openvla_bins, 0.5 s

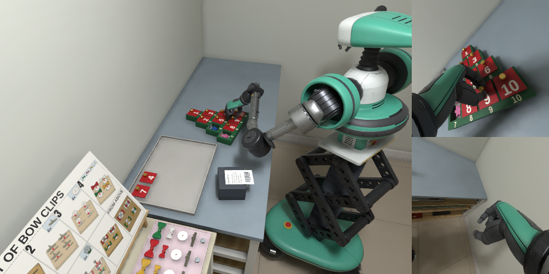R 736 -476 1469, 1 77 64, -57 -52 63, 10, tips 15 29 124, 15 65 126, 6 44 74, -10 40 66, -22 39 59. L 147 -108 1489, -1 78 62, 92 25 -30, 9, tips 15 -35 124, 24 -59 126, 6 -59 125, -10 -42 60, -21 -40 55. Base. Camera 928, 0 -77 -64

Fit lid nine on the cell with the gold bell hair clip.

128 128 128 128 128 128 29 128 128 128 128 128 128 128 128 128 128 128 128 128 128 128 128 124 125 128 128 128 29 128 131 129 128 126 128 128 126 129 128 128 128 128 128 128 128 128 128
